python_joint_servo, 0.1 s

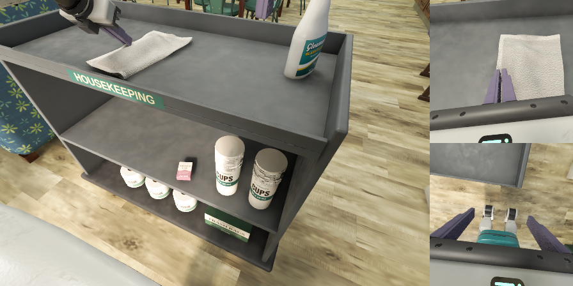R joints 156 -4 -122 61 -19 101 -128, 372 22 1088, 0 0 -100, 0 -100 0, 128. L joints 124 70 -123 73 -89 49 13, 637 575 890, 70 12 -71, 17 -99 0, 4. Torso joints 169. Camera 143 35 1138, 62 30 -72, 43 -90 0
right.servo_j([2.715, -0.068, -2.137, 1.068, -0.328, 1.769, -2.237])
right.gripper.move(0.128)
left.servo_j([2.168, 1.221, -2.140, 1.278, -1.546, 0.854, 0.232])
left.gripper.move(0.004)
torso.move(0.169)

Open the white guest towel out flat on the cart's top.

right.servo_j([2.714, -0.069, -2.137, 1.067, -0.328, 1.769, -2.237])
left.servo_j([2.213, 1.199, -2.122, 1.320, -1.581, 0.919, 0.300])
left.gripper.move(0.006)
